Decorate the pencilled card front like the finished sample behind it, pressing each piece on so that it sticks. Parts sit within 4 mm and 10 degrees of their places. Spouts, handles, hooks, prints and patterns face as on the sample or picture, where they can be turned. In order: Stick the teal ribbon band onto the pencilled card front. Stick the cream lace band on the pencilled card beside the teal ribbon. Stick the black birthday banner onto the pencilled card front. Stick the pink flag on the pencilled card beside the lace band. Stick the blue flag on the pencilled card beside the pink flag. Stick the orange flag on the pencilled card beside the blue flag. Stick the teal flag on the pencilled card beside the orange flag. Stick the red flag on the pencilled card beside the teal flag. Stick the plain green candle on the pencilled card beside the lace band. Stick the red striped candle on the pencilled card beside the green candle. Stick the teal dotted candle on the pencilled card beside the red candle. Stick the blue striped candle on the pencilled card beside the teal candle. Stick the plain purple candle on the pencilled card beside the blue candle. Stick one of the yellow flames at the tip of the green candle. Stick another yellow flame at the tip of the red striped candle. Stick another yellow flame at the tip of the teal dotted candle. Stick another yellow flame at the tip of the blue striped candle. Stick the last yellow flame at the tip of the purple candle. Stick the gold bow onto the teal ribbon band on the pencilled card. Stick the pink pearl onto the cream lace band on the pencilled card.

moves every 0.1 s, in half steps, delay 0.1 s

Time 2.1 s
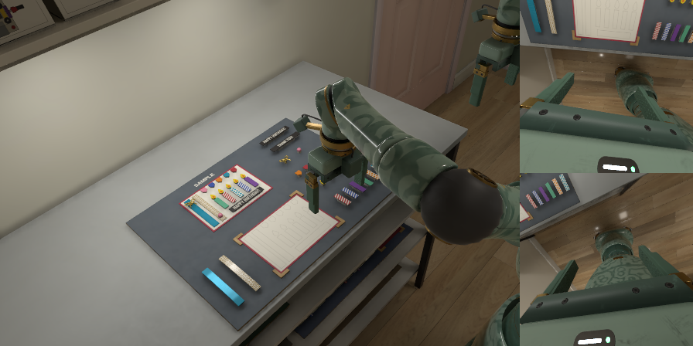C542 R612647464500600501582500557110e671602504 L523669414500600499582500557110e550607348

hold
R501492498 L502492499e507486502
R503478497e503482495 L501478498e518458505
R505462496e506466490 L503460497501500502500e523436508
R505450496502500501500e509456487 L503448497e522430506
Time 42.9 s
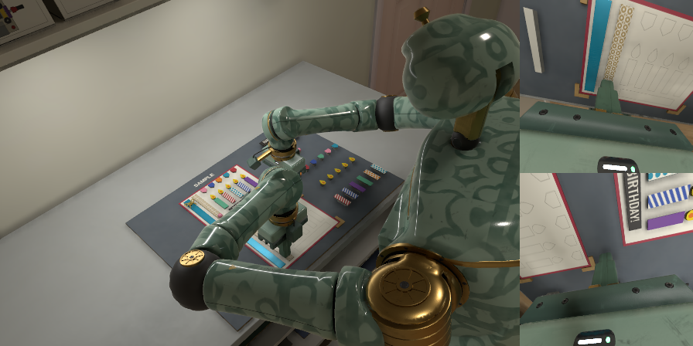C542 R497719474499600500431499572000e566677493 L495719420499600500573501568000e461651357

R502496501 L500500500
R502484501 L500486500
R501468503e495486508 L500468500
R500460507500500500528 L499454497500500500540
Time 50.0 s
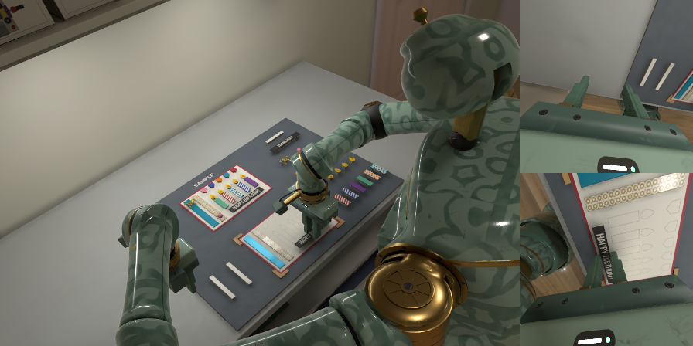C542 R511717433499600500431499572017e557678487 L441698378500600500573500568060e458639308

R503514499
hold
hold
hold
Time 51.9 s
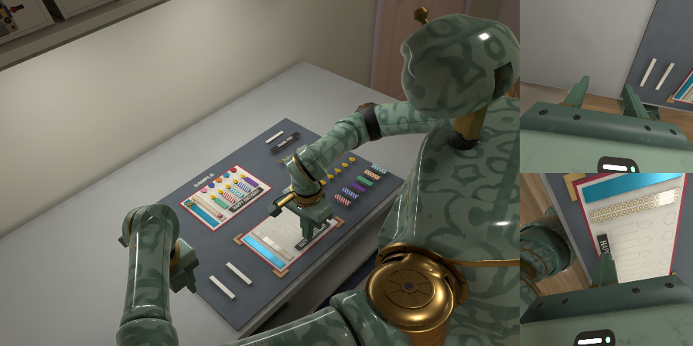C542 R507715429500600500432500573000e552676485 L441698378500600500573500568060e458639308

R485510483
R497512493
R502514501
R502512501
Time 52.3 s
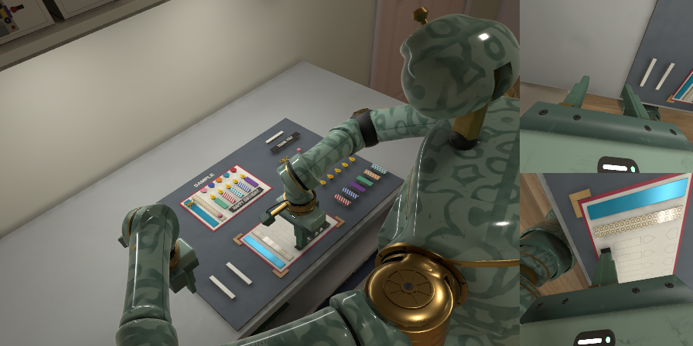C542 R504718426500600500432500573000e549678481 L441698378500600500573500568060e458639308

R500506500
R500506500
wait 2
R500498500
R503490502e501498503
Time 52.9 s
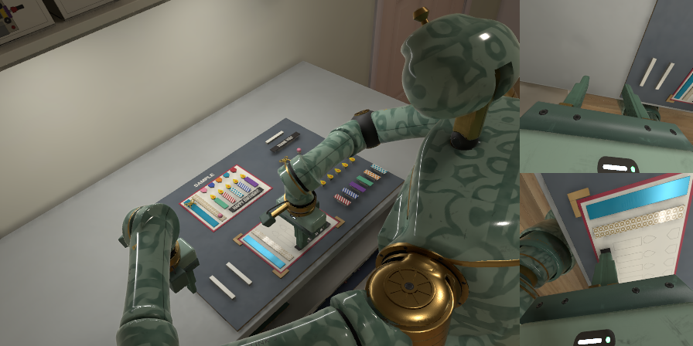C542 R504718426500600500432500573000e550678480 L441698378500600500573500568060e458639308

R515484514e509494515
R529484526e522490528
R533492531e530496531
R530504527
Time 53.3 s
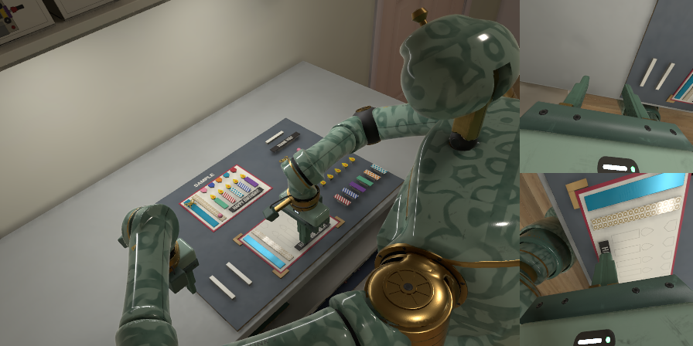C542 R508715430499600500432499573000e554677485 L441698378500600500573500568060e458639308

R519512515
R506512506
R500514500
R501514498
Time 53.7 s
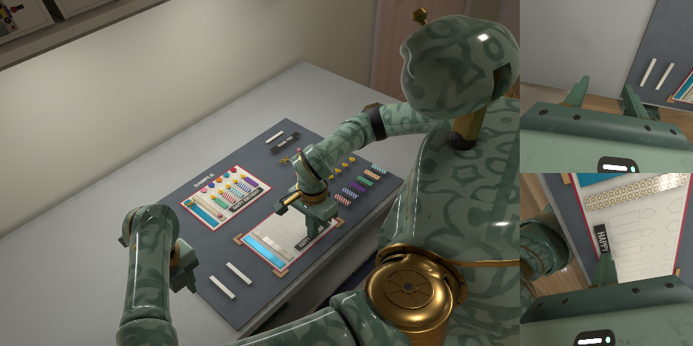C542 R511718433499600500432500573000e557679487 L441698378500600500573500568060e458639308

hold
hold
R501500498
R503490502
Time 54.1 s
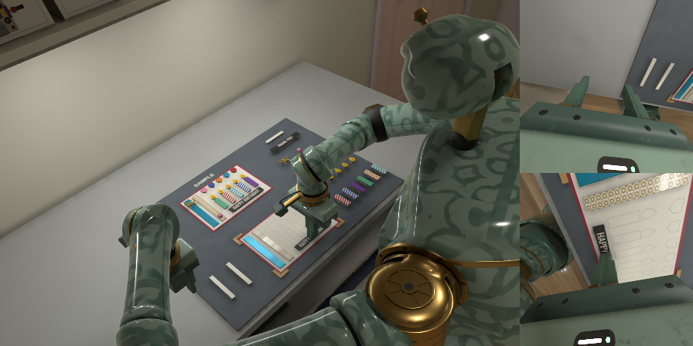C542 R511718433499600500432499573000e557679486 L441698378500600500573500568060e458639308

R516482512
R529482526
R533494531
R530506527e540508516
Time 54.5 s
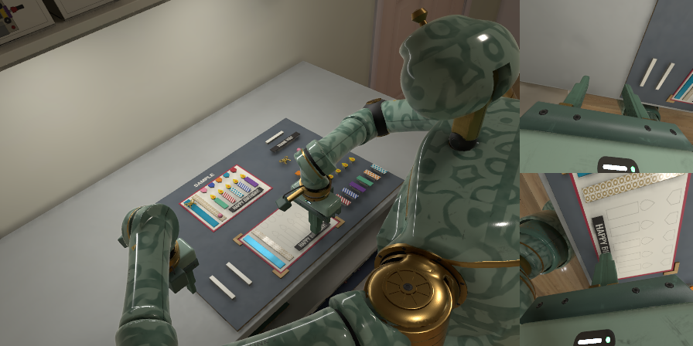C542 R514715435499600500432500573000e559676490 L441698378500600500573500568060e458639308

R516512515
R507512504
R501514498
R500512500
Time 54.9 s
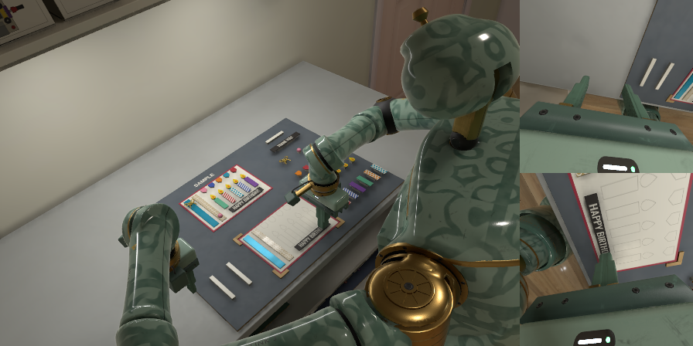C542 R518717439499600500432500573000e565678492 L441698378500600500573500568060e458639308

R500508500
hold
hold
R500498500
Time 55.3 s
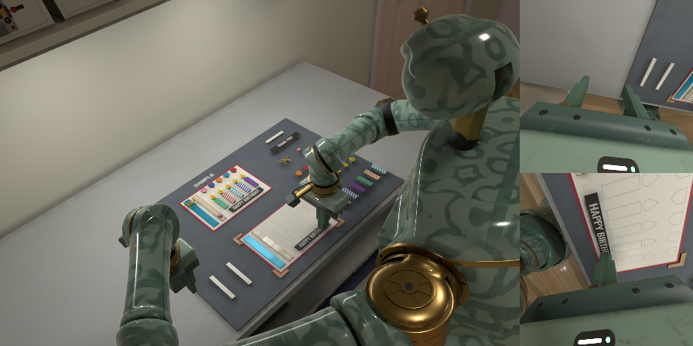C542 R518718439499600500432500573000e565679492 L441698378500600500573500568060e458639308

R501486503
R501470506
R503466514500500500528
R507476538
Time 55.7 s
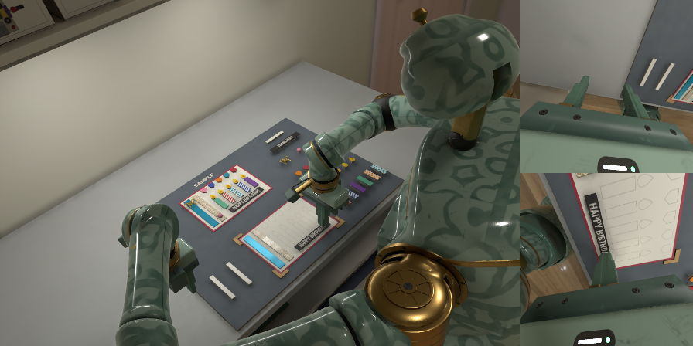C542 R518713440499600500432500573000e564674494 L441698378500600500573500568060e458639308

R511488564e549492527
R514496585e568500527
R514500597
R516502601
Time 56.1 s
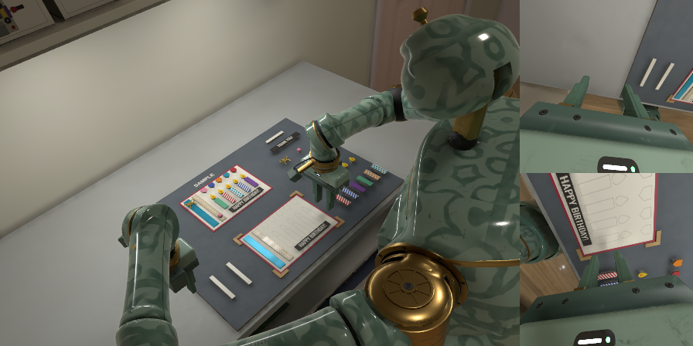C542 R521712455499600500432500573028e573673499 L441698378500600500573500568060e458639308

R516502601
R516502601
R516502601e557492511
R516502601e551492506
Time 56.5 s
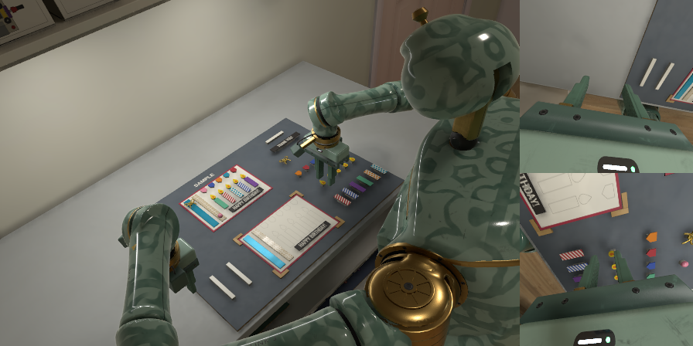C542 R524712479499600500432500573028e591670504 L441698378500600500573500568060e458639308

R516502598e543490506
R515500591e534490506
R513500580
R511502564
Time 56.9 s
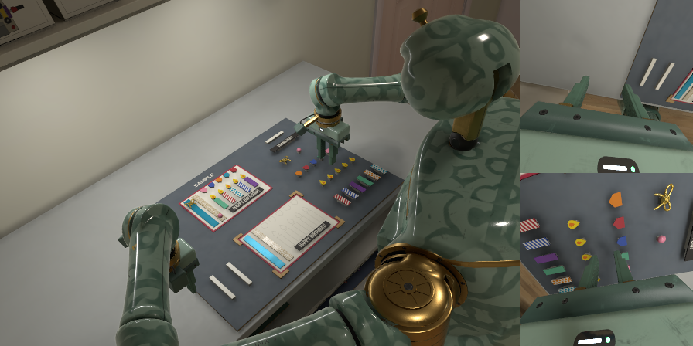C542 R527713499499600500432500573028e599668505 L441698378500600500573500568060e458639308

R508504550
R506508532
R504510519
R502508508
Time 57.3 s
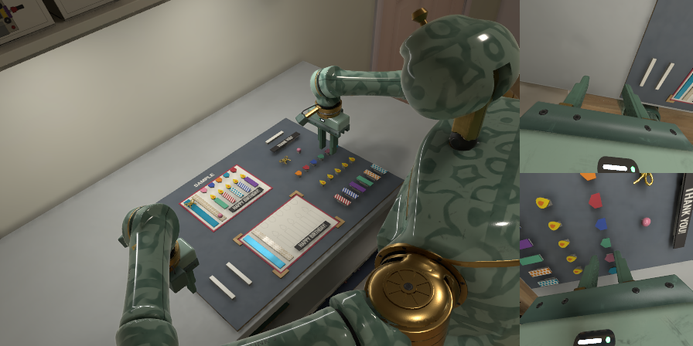C542 R528714507499600500432499573028e601668505 L441698378500600500573500568060e458639308

R501504503
hold
hold
hold
R500506500
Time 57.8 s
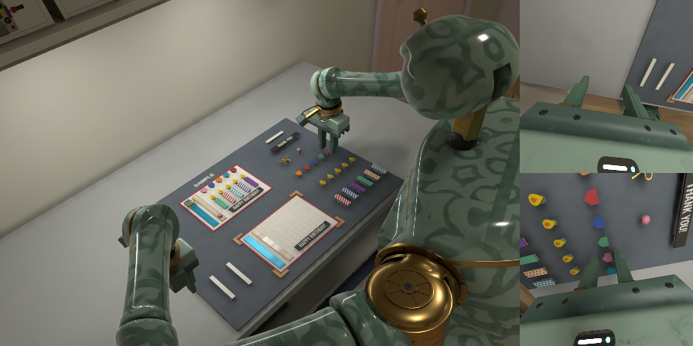C542 R528715507499600500432499573028e601668505 L441698378500600500573500568060e458639308

R498512499
R499510497
R501504498
hold
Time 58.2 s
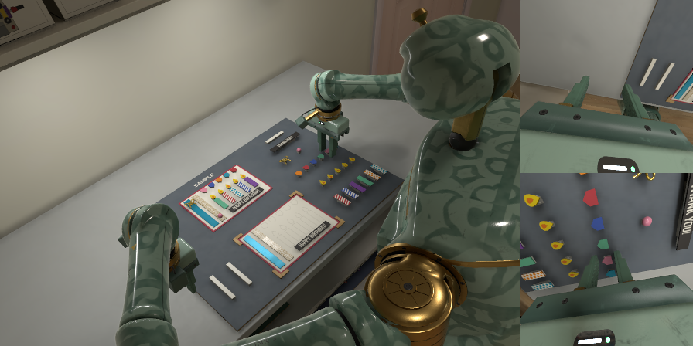C542 R528717507499600500432499573028e601670504 L441698378500600500573500568060e458639308

hold
R500500500500500500472
hold
hold
hold
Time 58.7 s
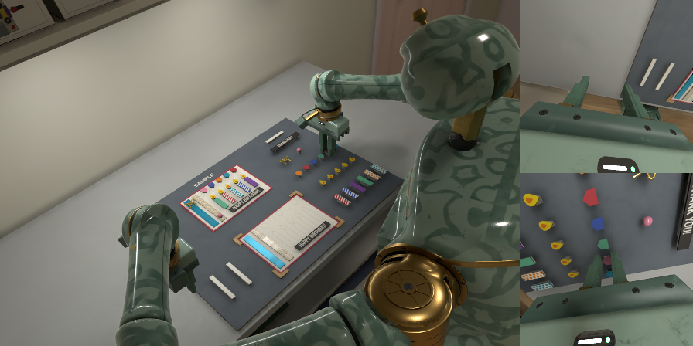C542 R528717507499600500432499573017e601670504 L441698378500600500573500568060e458639308

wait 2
R501492498
R501484498
R498474496
R493468488
R477476469
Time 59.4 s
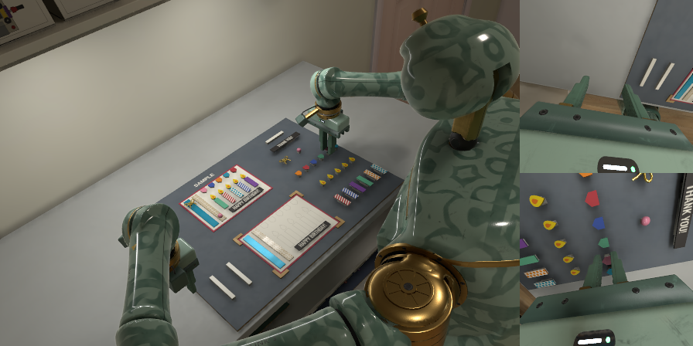C542 R528713507499600501432499573017e600667505 L441698378500600500573500568060e458639308

R462490447
R450498430
R444502421e434522484
R441504417e428524480
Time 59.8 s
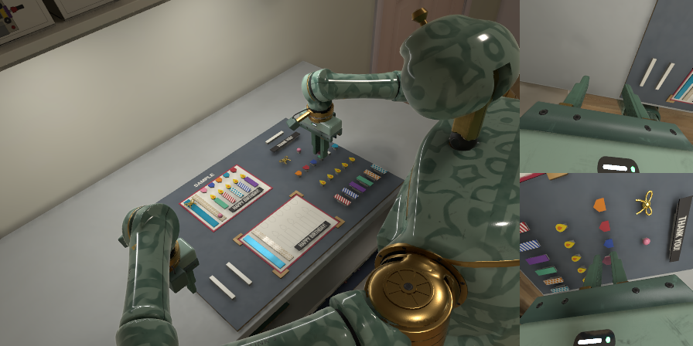C542 R521711497499600500432499573017e592668505 L441698378500600499573500568060e458639308

R440504416e424518477
R440502416e424514475
R441502417
R441504417
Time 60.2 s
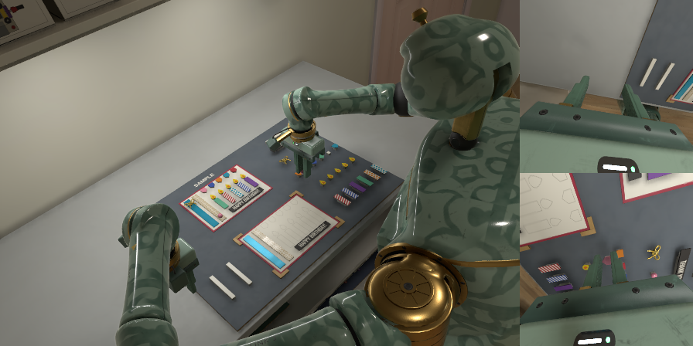C542 R508712479500600500432499573017e576672500 L441698378500600499573500568060e458639308

R441504417
R441504417e428510454
R441502417e429510447
R447502423
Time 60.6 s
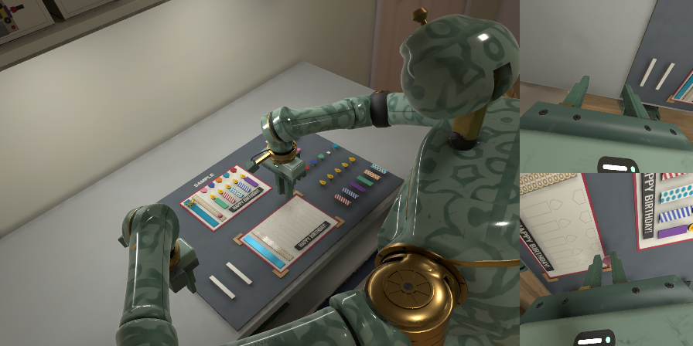C542 R495713462500600500432500573017e559674492 L441698378500600499573500568060e458639308

R453502432
R464504446
R471504460
R481508474
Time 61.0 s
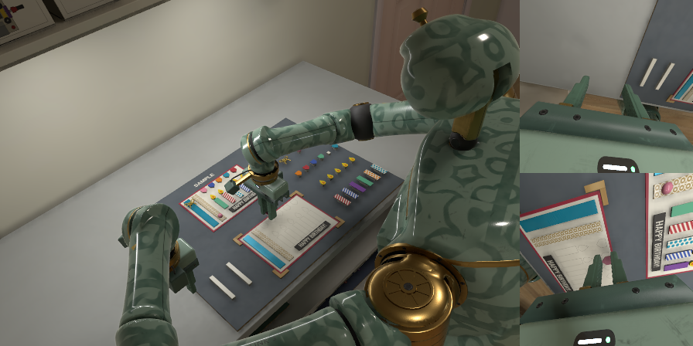C542 R484714446500600500432500573017e545674480 L441698378500600500573500568060e458639308

R489510484
R495508492
R499504497
hold
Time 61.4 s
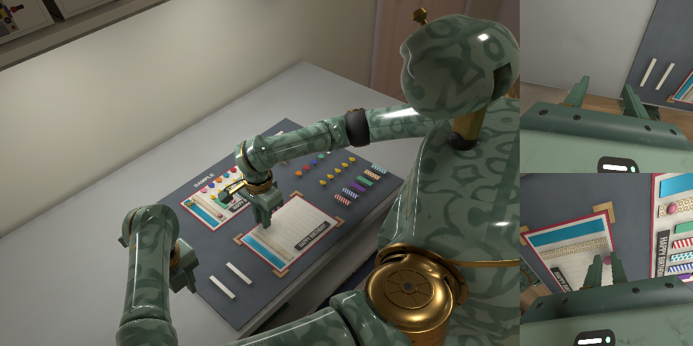C542 R482716443499600500432500573017e544675478 L441698378500600500573500568060e458639308

hold
hold
R502500501500498500500
R502500501500496500500
R501500498500492500500
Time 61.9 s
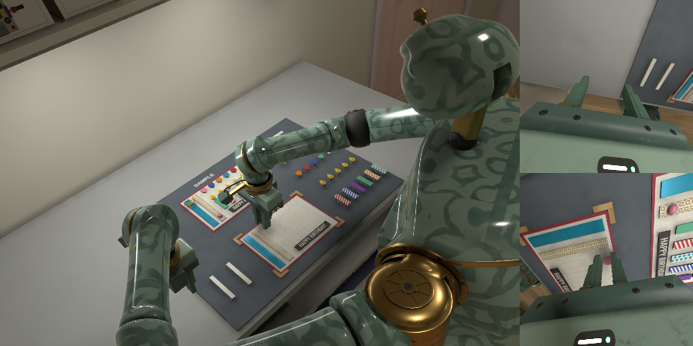C542 R482716443499600500431500572017e544675478 L441698378500600500573500568060e458639308

R501500498500488500500
R501500498499490502500
R503502499499494502500e503510495
R502506501500496500500
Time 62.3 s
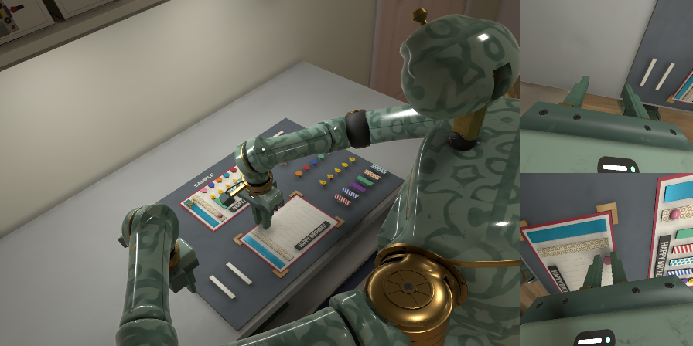C542 R482717443499600500427499568017e544676477 L441698378500600500573500568060e458639308

R500508500
R500510500
R501508498
R501504498
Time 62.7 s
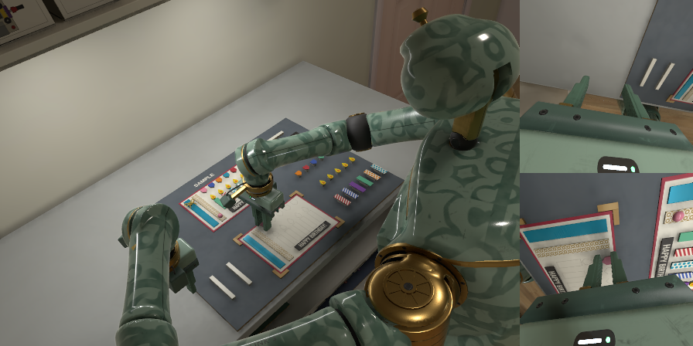C542 R482718443499600500425500567017e545678476 L441698378500600500573500568060e458639308

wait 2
R500500500
R500498500500500500510
R500498500499500502505
hold
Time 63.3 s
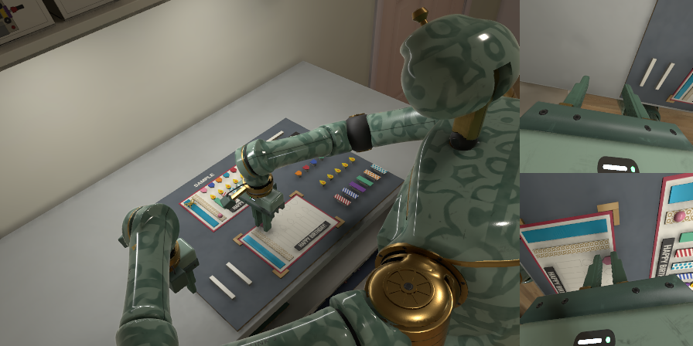C542 R481719443499600500425499567027e545678476 L441698378500600500573500568060e458639308

R503500499500500500500
hold
R500498500
hold
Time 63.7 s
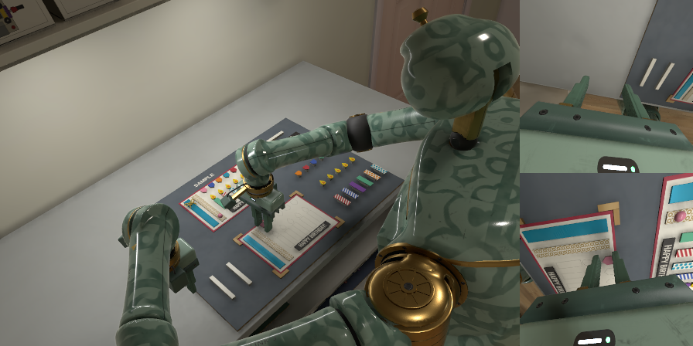C542 R482719443499600500425499567022e545678476 L441698378500600500573500568060e458639308

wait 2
R501492498
R499486502500502500500
R490488515500510500500
R482494524500516500500
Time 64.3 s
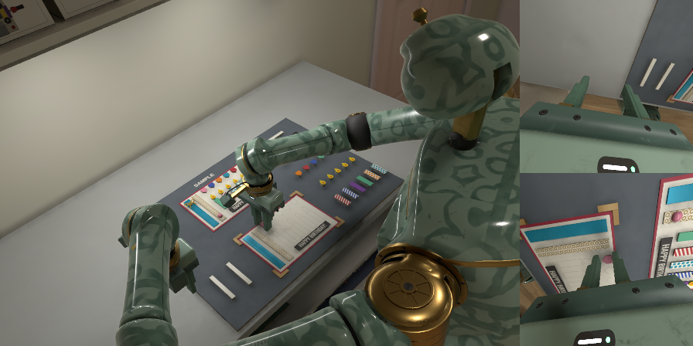C542 R481717443499600499426499567022e545677477 L441698378500600500573500568060e458639308

R486500517500514500500
R496506507
R502510501
R501512498
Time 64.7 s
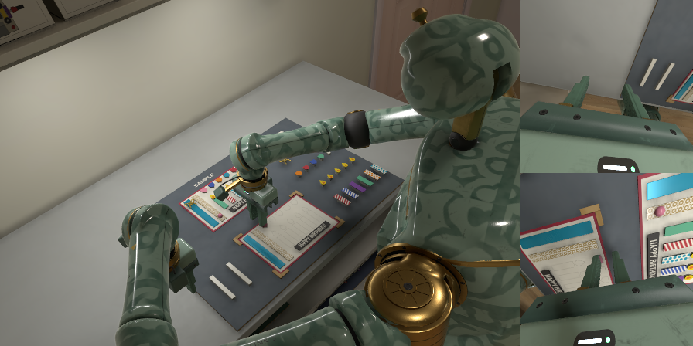C542 R479717446499600499432500573022e544676477 L441698378500600500573500568060e458639308

hold
hold
hold
R500496500
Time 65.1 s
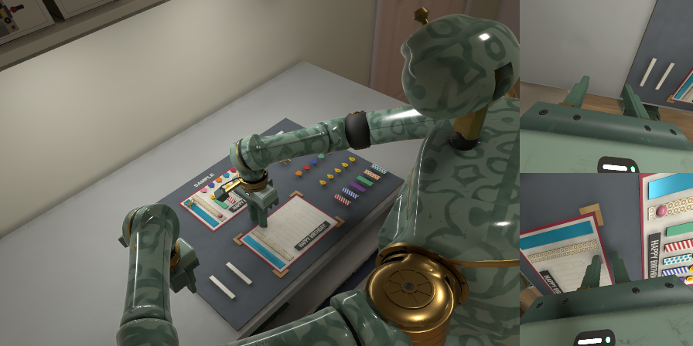C542 R479718446499600499432500573022e544676477 L441698378500600500573500568060e458639308

R502484501
R506470506502500501500
R513466513502500501506
R528476534e523492531
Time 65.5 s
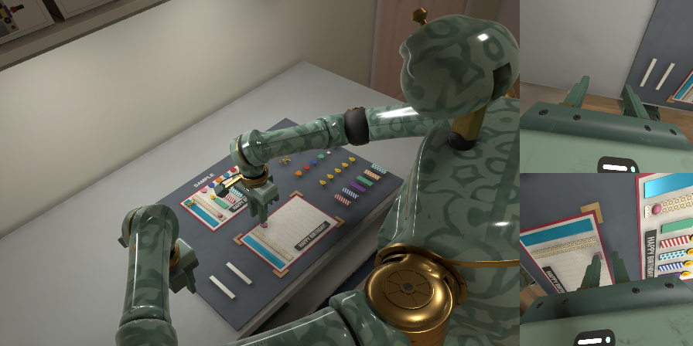C542 R480713448499600500432499573028e544673479 L441698378500600500573500568060e458639308

R543490559e546504544
R557498574
R565500584
R567502588
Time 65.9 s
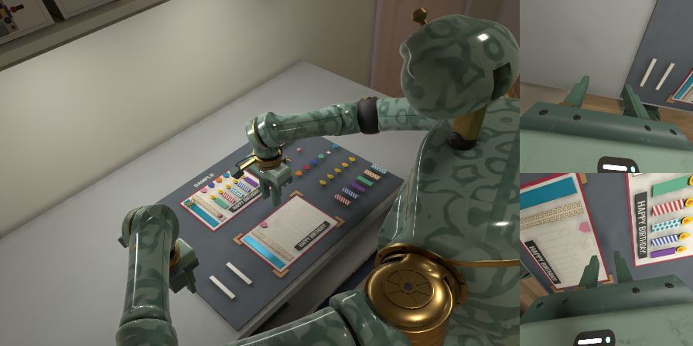C542 R489712460498600500432499573028e552673487 L441698378500600500573500568060e458639308

R569502589e582502546
R570502588e582502539
R568502586e581496533
R561502579e574492526
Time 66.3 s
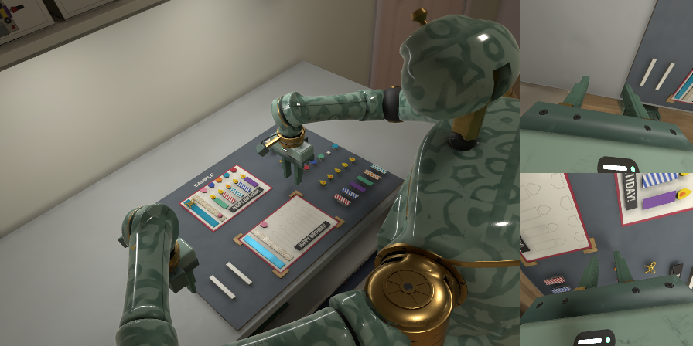C542 R504712479498600500432499573028e571674498 L441698378500600500573500568060e458639308

R554502571e564492519
R544502557
R533504545
R522508528
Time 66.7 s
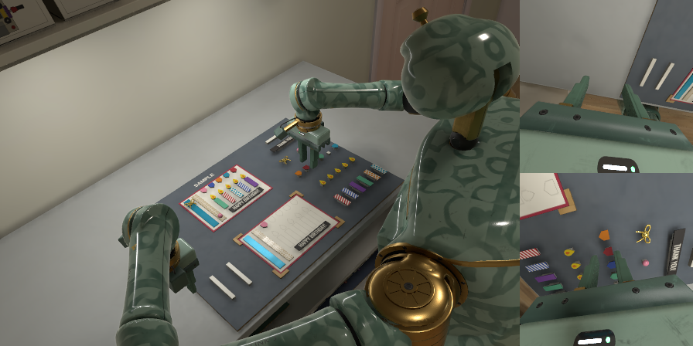C542 R514713493498600500432499573028e585672502 L441698378500600500573500568060e458639308

R515512517
R507510507
R502504504
hold
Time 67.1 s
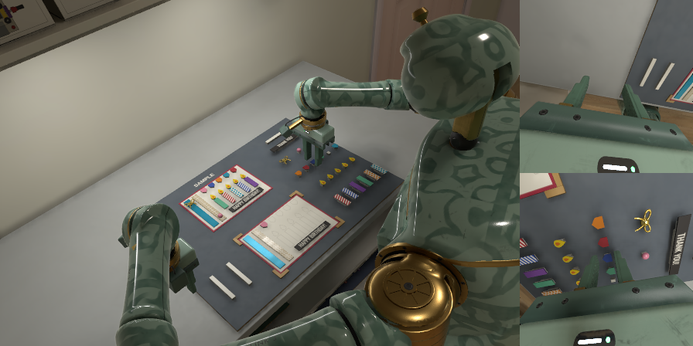C542 R517715497498600500432499573028e589672503 L441698378500600500573500568060e458639308

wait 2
R501506498
R501512498498500499500
R500510500
R500504500
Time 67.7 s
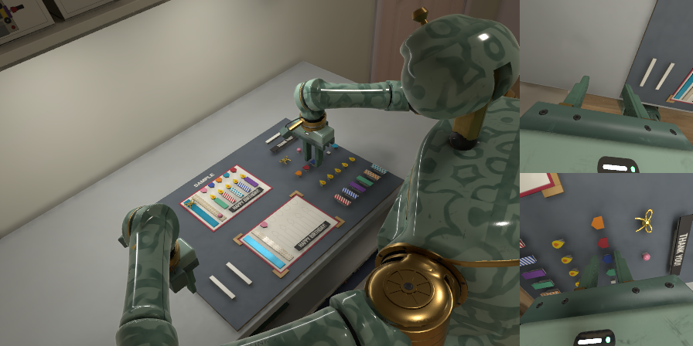C542 R517716497499600500432499573028e589673502 L441698378500600500573500568060e458639308

hold
R501500498
R501500498500500500472
hold
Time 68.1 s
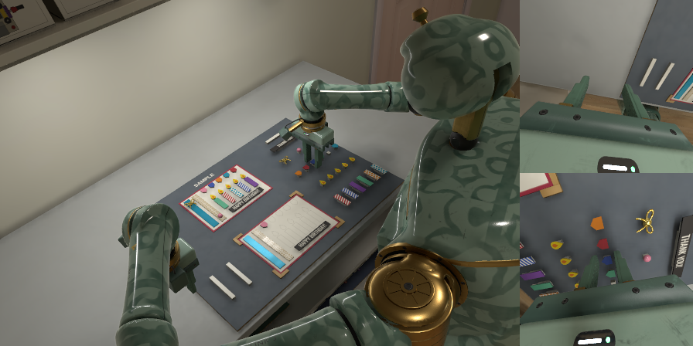C542 R517717497499600500432500573028e589673502 L441698378500600500573500568060e458639308

hold
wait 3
R500492500
R500484500
R498474496
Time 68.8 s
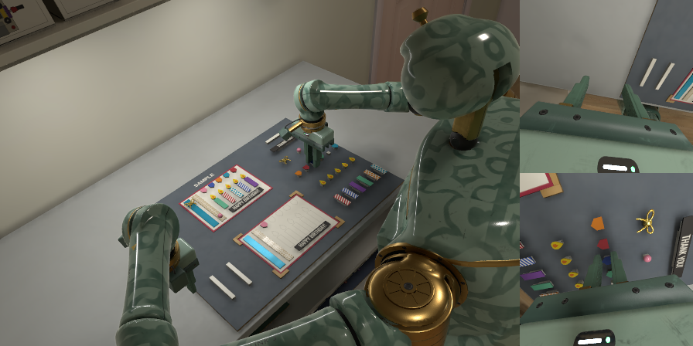C542 R517717497499600500432500573017e589673502 L441698378500600500573500568060e458639308

R493468488
R481476466
R466490445
R455500426e441516481
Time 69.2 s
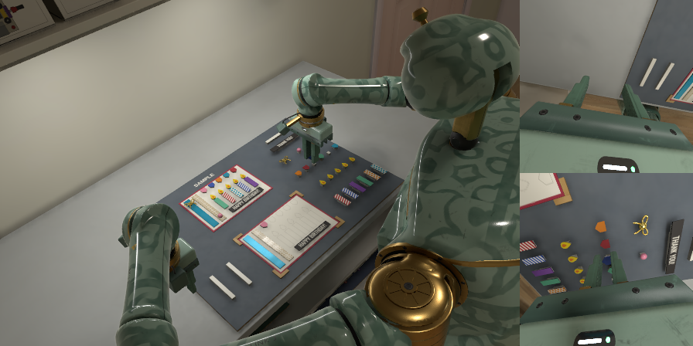C542 R515711493499600500432500573017e586670503 L441698378500600500573500568060e458639308

R449504417
R446506413
R446506413
R447506412e431512460
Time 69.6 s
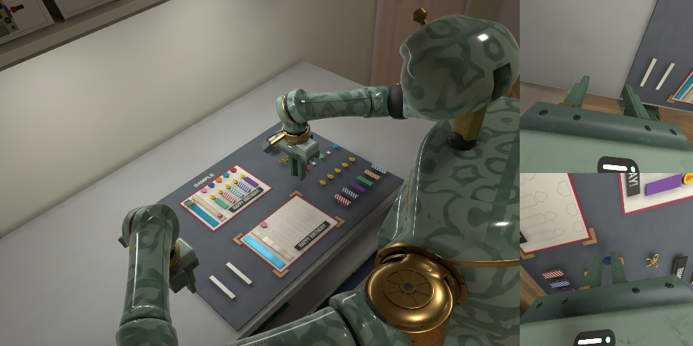C542 R503712474500600500432500573017e568673497 L441698378500600499573500568060e458639308

R449504413e432512454
R454504420502498501500e437508454
R457504430e446506458
R466506442499500502500
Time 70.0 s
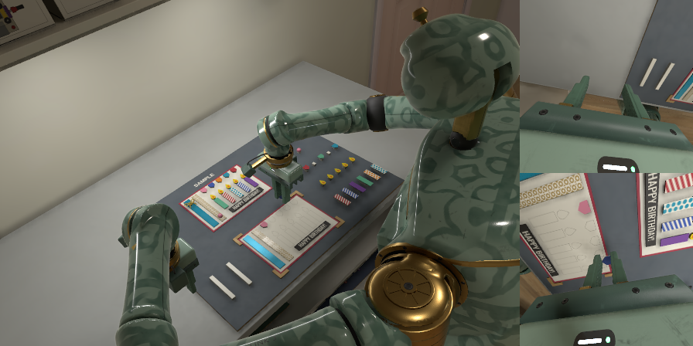C542 R492714457500600501431499573017e554675487 L441698378500600500573500568060e458639308

R474506455
R485508471
R492510483
R495508492
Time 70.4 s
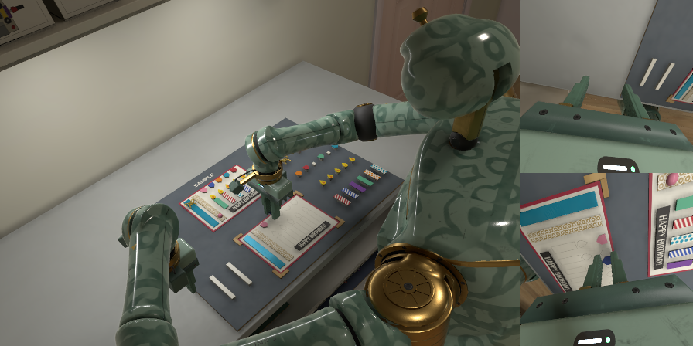C542 R487715449499600500431500573017e550676483 L441698378500600500573500568060e458639308

R498504496
R501502498
hold
hold
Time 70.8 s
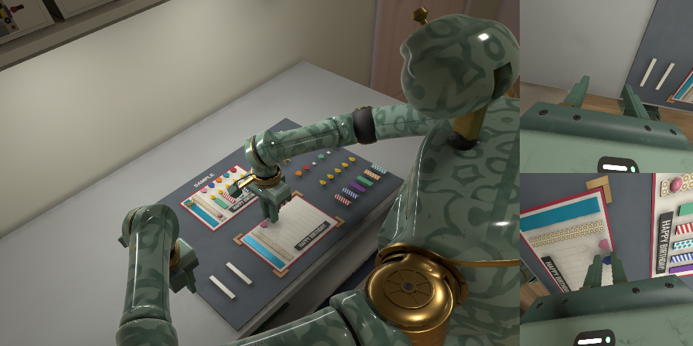C542 R486717447499600500431500573017e549677482 L441698378500600500573500568060e458639308

hold
R502506501500502500500
R502512501
R502512501
R503508499
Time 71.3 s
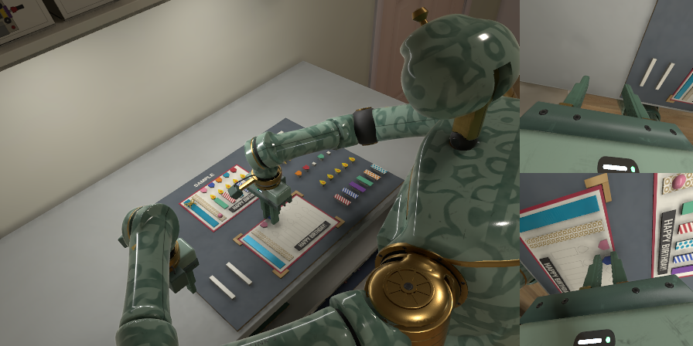C542 R487718448499600500432500573017e550678481 L441698378500600500573500568060e458639308

hold
hold
R500502500
R500500500500500500510
R500500500500500500505
